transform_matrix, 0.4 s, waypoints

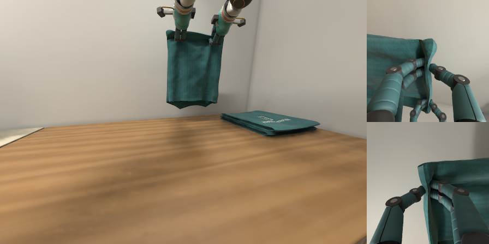R 875 -139 403, 98 13 -17, -17 -2 -99, 3, tips 0 -10 143, 12 9 144, -12 9 144. L 821 18 402, 98 13 -17, 17 1 99, 4, tips 0 10 143, 12 -11 145, -12 -12 145. Base. Head 0 15. Camera 192 0 181, 97 0 -26, 0 -100 0
right matrix: 0.133 -0.170 0.977 0.875 -0.991 -0.019 0.131 -0.139 -0.004 -0.985 -0.171 0.403; gripper: 0.003; thumb: 0.000 -0.010 0.143; index: 0.012 0.009 0.144; middle: -0.012 0.009 0.144
left matrix: -0.129 0.172 0.977 0.821 0.992 0.013 0.129 0.018 0.010 0.985 -0.172 0.402; gripper: 0.004; thumb: 0.000 0.010 0.143; index: 0.012 -0.011 0.145; middle: -0.012 -0.012 0.145
base: 0.000 0.000 0.000
head: -0.001 0.263

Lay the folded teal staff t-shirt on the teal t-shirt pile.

right matrix: 0.133 -0.168 0.977 0.876 -0.991 -0.019 0.131 -0.139 -0.003 -0.986 -0.170 0.403; gripper: 0.000; thumb: 0.000 0.013 0.130; index: 0.012 -0.007 0.137; middle: -0.012 -0.007 0.136
left matrix: -0.130 0.170 0.977 0.822 0.992 0.014 0.129 0.018 0.008 0.985 -0.170 0.402; gripper: 0.000; thumb: 0.000 -0.013 0.130; index: 0.012 0.007 0.136; middle: -0.012 0.007 0.136
base: 0.037 -0.068 -0.005
